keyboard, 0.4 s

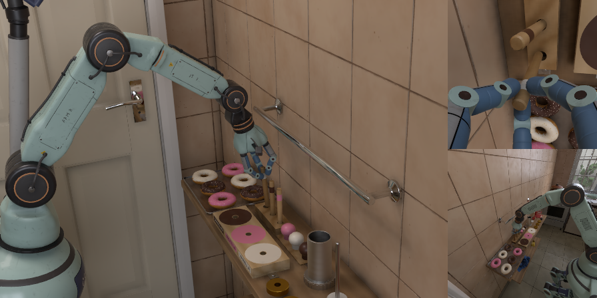R 59 764 1559, 30 95 10, -92 27 28, 9, tips 0 -11 146, 12 6 146, -12 6 146. Base. Camera 903, -3 40 91, 100 7 0

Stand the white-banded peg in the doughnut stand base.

> a23 r10 s60 e5 j1 x9
